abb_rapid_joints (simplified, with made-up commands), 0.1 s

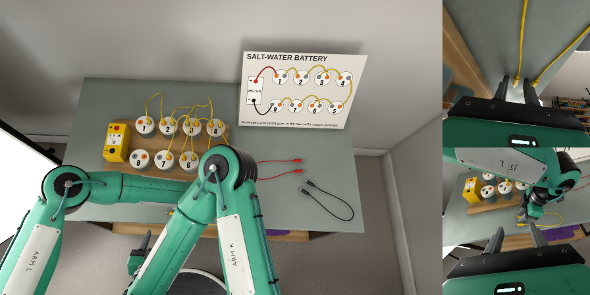R joints 96 -5 -122 136 -135 109 152, 377 -3 180, 78 -7 -62, -10 -100 -1, 54. L joints 84 -8 -123 80 -97 88 -10, 506 -30 15, 10 50 -86, -98 20 0, 31. Torso joints 649. Base. Camera 286 -170 1062, 38 -2 -93, -4 -100 1
T_ROB_R: MoveAbsJ [96.3,-5.3,-121.5,135.7,-134.7,108.9,151.6], v10, fine, tool0;
T_ROB_R: g_MoveTo 53.9;
T_ROB_L: MoveAbsJ [83.6,-7.8,-122.7,79.7,-97.2,87.7,-9.9], v10, fine, tool0;
T_ROB_L: g_MoveTo 31.0;
Set_torso [649.3];
Set_base [0.0,0.0,0.0];

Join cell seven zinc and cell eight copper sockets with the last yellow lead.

T_ROB_R: MoveAbsJ [96.4,-5.3,-121.4,135.7,-134.7,108.8,151.5], v10, fine, tool0;
T_ROB_L: MoveAbsJ [83.5,-7.8,-122.8,79.7,-97.3,87.6,-9.9], v10, fine, tool0;
T_ROB_L: g_MoveTo 20.0;
